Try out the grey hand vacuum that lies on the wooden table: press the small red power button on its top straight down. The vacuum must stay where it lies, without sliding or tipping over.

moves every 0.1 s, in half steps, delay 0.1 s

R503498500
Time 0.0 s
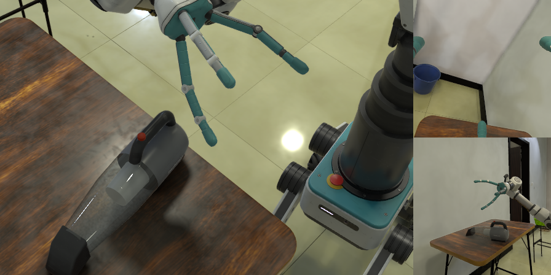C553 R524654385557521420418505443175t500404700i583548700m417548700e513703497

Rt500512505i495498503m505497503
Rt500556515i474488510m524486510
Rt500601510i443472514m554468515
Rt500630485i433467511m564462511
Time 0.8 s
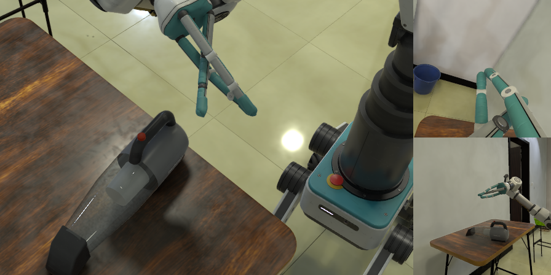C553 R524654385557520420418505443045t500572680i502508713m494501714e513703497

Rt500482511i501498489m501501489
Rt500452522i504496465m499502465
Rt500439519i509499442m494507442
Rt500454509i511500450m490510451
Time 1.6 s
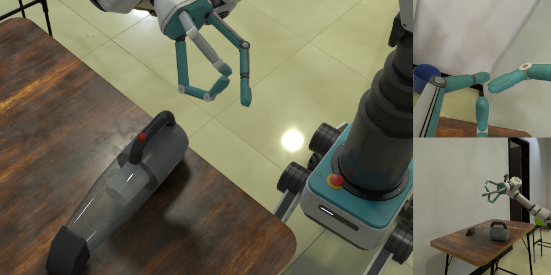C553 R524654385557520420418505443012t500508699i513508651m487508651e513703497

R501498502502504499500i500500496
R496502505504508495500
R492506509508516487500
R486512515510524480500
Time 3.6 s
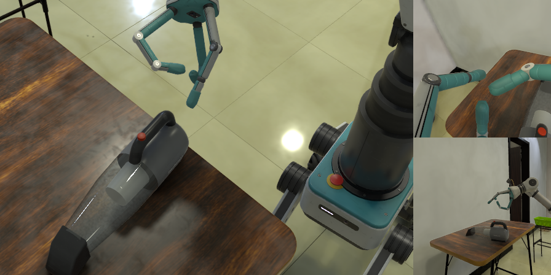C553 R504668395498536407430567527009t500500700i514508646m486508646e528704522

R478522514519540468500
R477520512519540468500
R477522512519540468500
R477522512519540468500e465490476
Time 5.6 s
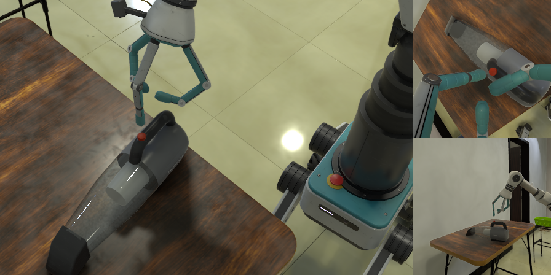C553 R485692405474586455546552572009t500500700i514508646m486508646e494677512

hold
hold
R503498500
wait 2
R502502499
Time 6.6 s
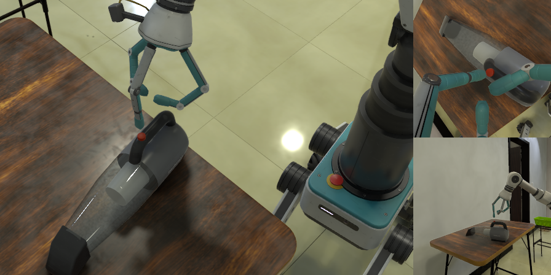C553 R484695405475587457549550572009t500500700i514508646m486508646e494675512

R503530500
R503528500
R504528499
R503526500
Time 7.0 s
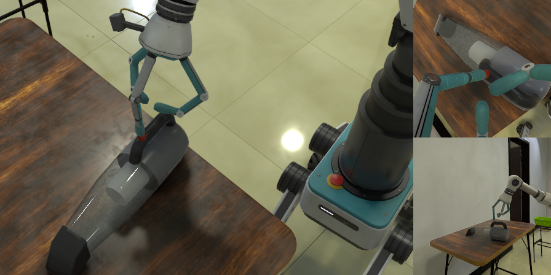C553 R484700405475587457548550572009t500500700i514508646m486508646e495677515

R503526500
R503528500
R503532500
R502532499t500502500
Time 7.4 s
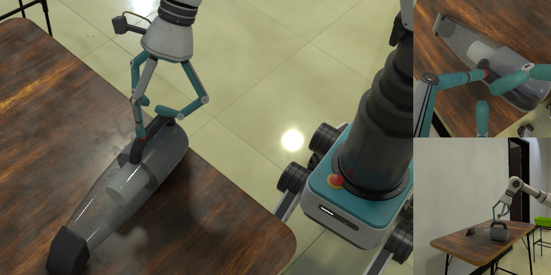C553 R484701405474586456548551571010t500498699i514508646m486508646e497678516

Rt500504500
hold
Rt500505501
hold
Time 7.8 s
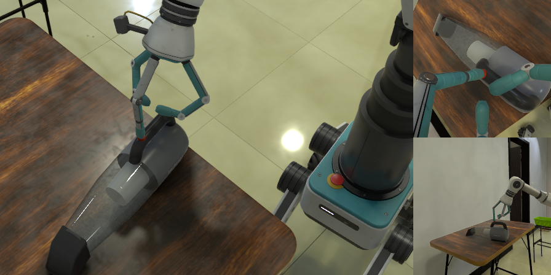C553 R485701405473585455548552571011t500497699i514508646m486508646e497678517

R500530497505500496500t500506501
Rt500507500
R499522496t500508500
R498510494
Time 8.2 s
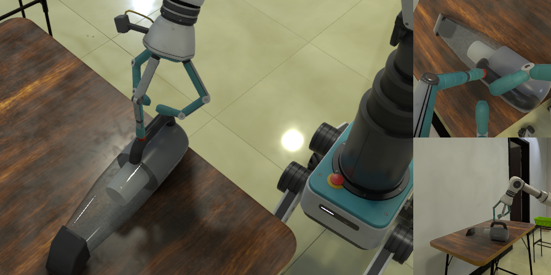C553 R485701405473585455547553571011t500497701i514508646m486508646e497678518

R498488494t500509499
R498464494t500509498
R502438499t500507498
R508414507t500504499
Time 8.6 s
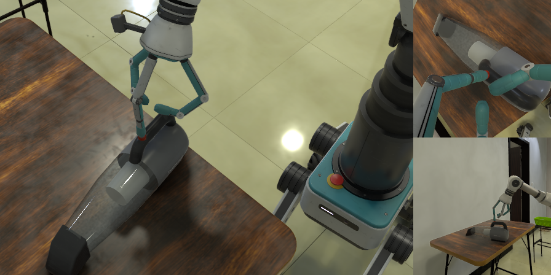C553 R484699405474586457548550572012t500505700i514508646m486508646e496677516

R516406518t500497500e466440498
R521412524t500495500e466426515
R520426527t500494500e472418529
R520444527t500497500e482428533
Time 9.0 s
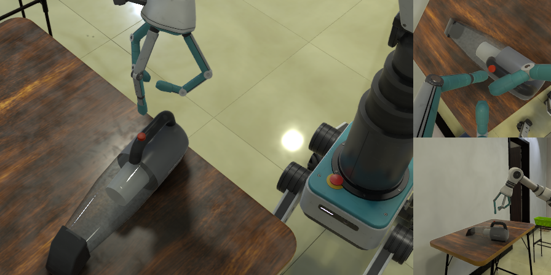C553 R486686407474586457548550572010t500502699i514508646m486508646e491670513

R517462520e491448532
hold
hold
hold
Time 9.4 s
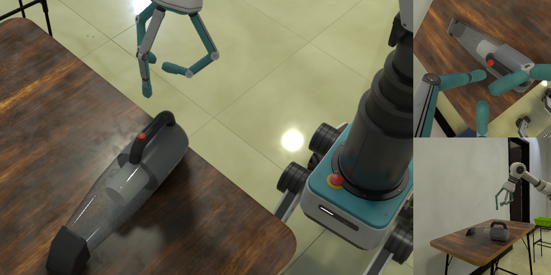C553 R488681410474587457548550572009t500500699i514508646m486508646e488660517

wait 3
R504496499
R504494499
hold
hold
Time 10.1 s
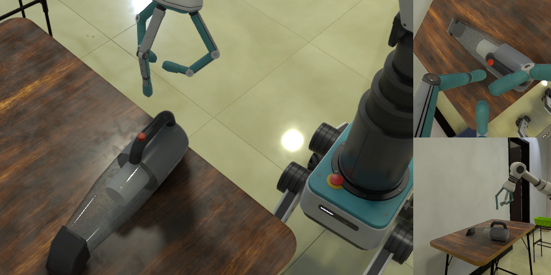C553 R488680410475587457548550572009t500500699i514508646m486508646e488660517

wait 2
Rt500493502i502501507m498501507
Rt500469508i515509531m485508531
Rt500435507i541524549m459524549
Rt500430501i559534542m441534542
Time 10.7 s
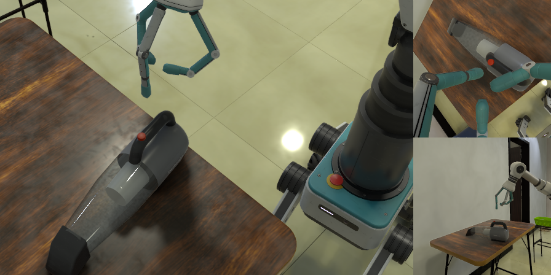C553 R488680410475587457548550572023t500489703i518511658m482510658e488660517

Rt500439492i550528520m450529520
hold
Ri509505499m491505499
hold
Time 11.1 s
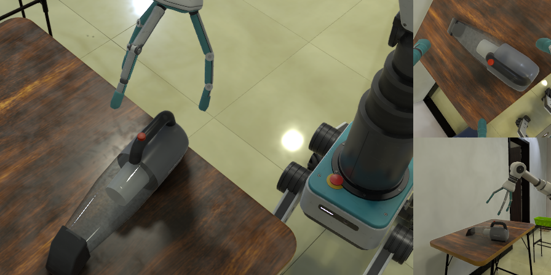C553 R488680410475587457548550572174t500407701i581546700m419547700e488660517

Ri501501500
hold
hold
hold
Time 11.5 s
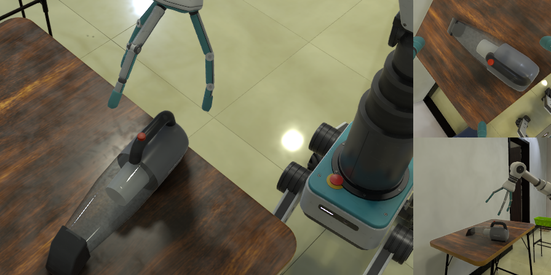C553 R488680410475587457548550572175t500404700i584548699m416548699e488660517

hold
hold
hold
hold
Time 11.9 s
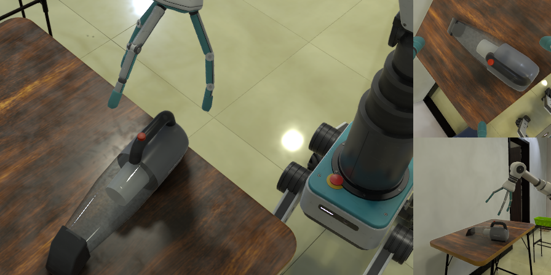C553 R488680410475587457548550572175t500404700i583548700m416548699e488660517

done
